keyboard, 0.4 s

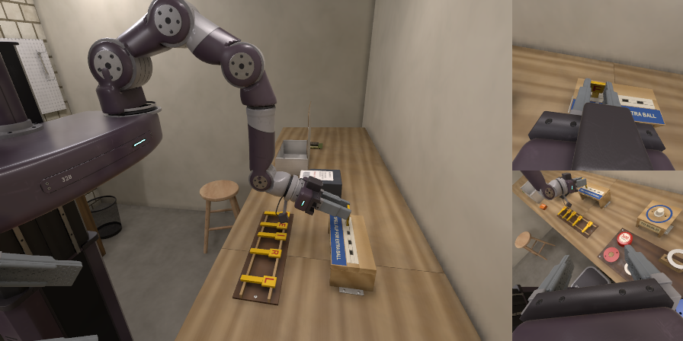R -202 224 188, 58 62 53, 59 12 -80, 94. L 202 374 573, 91 37 -21, -23 1 -97, 26. Base. Camera 481, -2 40 91, 100 6 0

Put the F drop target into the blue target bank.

L> f12 x26
